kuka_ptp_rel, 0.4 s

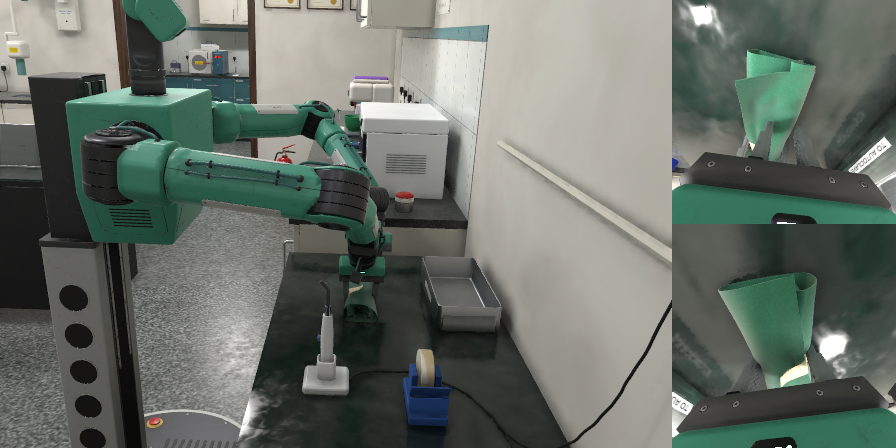R joints 86 7 -118 89 89 -46 -8, 526 103 778, 0 28 -96, -100 -1 0, 60. L joints 88 43 -116 103 93 -50 -34, 549 169 806, -1 -29 -96, 100 0 -1, 30. Torso joints 628. Base. Camera 495 -1203 1421, -3 95 -32, 100 4 3

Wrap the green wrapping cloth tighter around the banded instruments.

R: PTP_REL {A1 0.07, A2 0.26, A3 0.06, A4 0.56, A5 -0.48, A6 0.42, A7 0.48}
R: GRIP(99.1)
